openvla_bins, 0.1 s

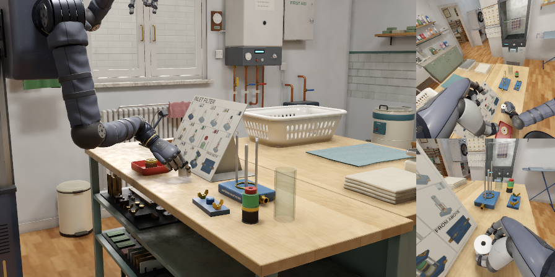R -85 104 1559, 51 73 47, 54 16 -83, 24, tips 15 19 124, 15 73 125, 7 44 69, -10 40 61, -21 39 56. L -231 -458 1581, -8 98 -16, -97 -4 23, 47, tips 15 -4 125, 15 -89 126, 6 -43 74, -10 -40 66, -21 -39 59. Camera 436, 0 -98 -19

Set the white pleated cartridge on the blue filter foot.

130 119 121 128 128 128 26 128 128 128 128 128 128 128 128 128 128 128 128 128 128 128 128 128 128 128 128 128 126 128 128 128 128 128 128 128 128 128 128 128 128 128 128 128
